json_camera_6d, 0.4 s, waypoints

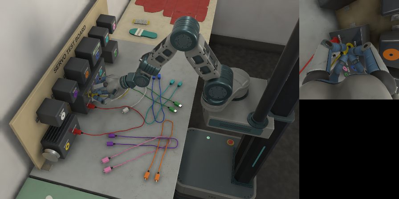R -253 -35 1335, -86 24 45, -14 -96 25, 11, tips 0 -23 155, 9 0 150, 0 7 150, -15 0 152. Base. Camera 1932, 1 -65 -76
{"arm": {"position": [-0.253, -0.035, 1.335], "rotation": [-0.495, -0.157, -0.855, -0.136, -0.957, 0.255], "gripper": 0.011, "thumb": [0.000, -0.023, 0.155], "index": [0.009, 0.000, 0.150], "middle": [0.000, 0.007, 0.150], "ring": [-0.015, 0.000, 0.152]}, "base": [0.000, 0.000, 0.000]}

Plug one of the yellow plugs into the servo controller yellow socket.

{"arm": {"position": [-0.248, -0.035, 1.336], "rotation": [-0.519, -0.183, -0.835, -0.088, -0.960, 0.265], "gripper": 0.000, "thumb": [0.001, 0.006, 0.137], "index": [-0.019, 0.000, 0.125], "middle": [0.000, -0.020, 0.126], "ring": [0.018, -0.003, 0.126]}, "base": [0.000, 0.000, -0.001]}
